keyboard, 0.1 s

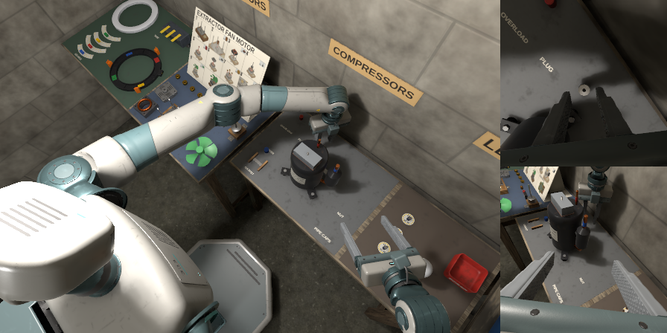R 224 782 159, -12 61 78, 99 0 15, 96. L 187 1003 531, 0 100 0, 97 0 25, 42. Base. Camera 1068, -9 91 40, 100 10 0

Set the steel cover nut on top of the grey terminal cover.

L> f4 s1
